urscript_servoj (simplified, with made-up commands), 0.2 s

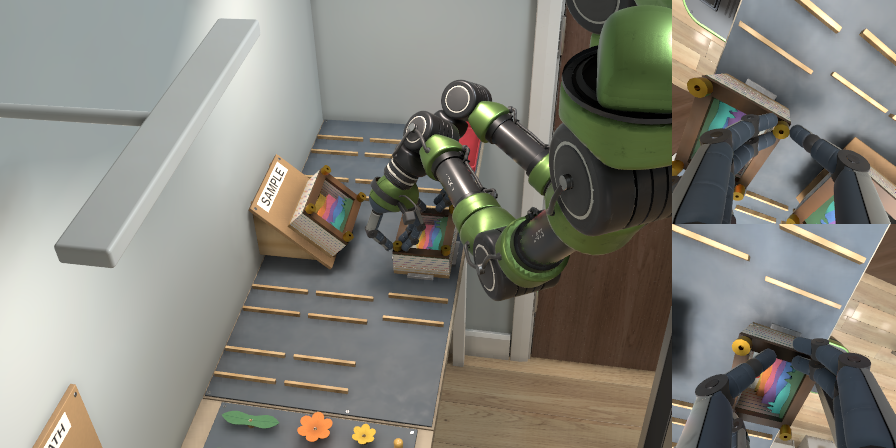R joints 37 -13 119 35 -86 121, 377 -367 72, 0 0 -100, -90 -43 0, 17, tips 0 -17 144, 12 18 146, -12 15 145. L joints -60 29 66 -40 -93 -96, 421 -236 77, 0 0 -100, 89 45 0, 13, tips 0 15 144, 12 -15 146, -12 -16 146. Torso joints 673. Base. Camera 158 946 1128, 24 -74 -63, -97 -24 -8
right: servoj([0.6513, -0.2300, 2.0803, 0.6143, -1.4982, 2.1093])
right: rq_move(221)
right: set_thumb([0.000, -0.017, 0.144])
right: set_index([0.012, 0.018, 0.146])
right: set_middle([-0.012, 0.015, 0.145])
left: servoj([-1.0550, 0.5127, 1.1606, -0.7007, -1.6186, -1.6713])
left: rq_move(228)
left: set_thumb([0.000, 0.015, 0.144])
left: set_index([0.012, -0.015, 0.146])
left: set_middle([-0.012, -0.016, 0.146])
set_torso([0.673])
set_base([0.000, 0.000, 0.0000])

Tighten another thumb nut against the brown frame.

right: servoj([0.6503, -0.2310, 2.0723, 0.6114, -1.4925, 2.1057])
right: rq_move(214)
right: set_thumb([0.000, -0.018, 0.145])
right: set_middle([-0.012, 0.018, 0.147])
left: servoj([-1.0553, 0.5134, 1.1517, -0.7004, -1.6130, -1.6658])
left: rq_move(219)
left: set_thumb([0.000, 0.017, 0.145])
left: set_index([0.012, -0.015, 0.147])
left: set_middle([-0.012, -0.015, 0.147])
set_base([0.000, 0.000, 0.0002])
